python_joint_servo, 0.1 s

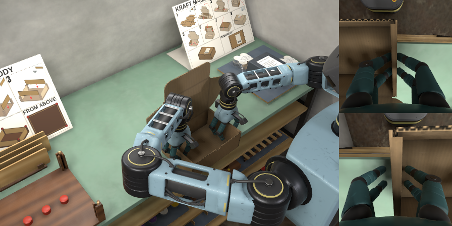R joints 71 30 -85 93 -107 86 153, 472 -91 823, 0 0 -100, -1 100 0, 37, tips 19 -27 131, 19 26 131, -19 27 131, -19 -27 131. L joints 88 39 -99 100 -93 80 152, 471 139 864, 0 0 -100, -1 100 0, 2, tips 19 7 131, 19 -12 131, -19 -11 131, -19 8 130. Torso joints 666. Base. Camera -136 660 1808, 57 -46 -69, -63 -78 0
right.servo_j([1.231, 0.522, -1.482, 1.626, -1.871, 1.508, 2.664])
right.gripper.move(0.037)
right.move_thumb(0.019, -0.027, 0.131)
right.move_index(0.019, 0.026, 0.131)
right.move_middle(-0.019, 0.027, 0.131)
right.move_ring(-0.019, -0.027, 0.131)
left.servo_j([1.536, 0.681, -1.735, 1.745, -1.631, 1.394, 2.650])
left.gripper.move(0.002)
left.move_thumb(0.019, 0.007, 0.131)
left.move_index(0.019, -0.012, 0.131)
left.move_middle(-0.019, -0.011, 0.131)
left.move_ring(-0.019, 0.008, 0.130)
torso.move(0.666)
base.move(0.000, 0.000, 0.000)

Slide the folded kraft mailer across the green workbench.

right.servo_j([1.299, 0.536, -1.429, 1.676, -1.805, 1.598, 2.684])
right.move_thumb(0.019, -0.026, 0.130)
right.move_index(0.019, 0.027, 0.131)
right.move_middle(-0.019, 0.026, 0.131)
left.servo_j([1.537, 0.682, -1.735, 1.747, -1.632, 1.393, 2.651])
left.gripper.move(0.000)
left.move_thumb(0.019, -0.019, 0.114)
left.move_index(0.019, 0.030, 0.100)
left.move_middle(-0.019, 0.030, 0.099)
left.move_ring(-0.019, -0.032, 0.094)
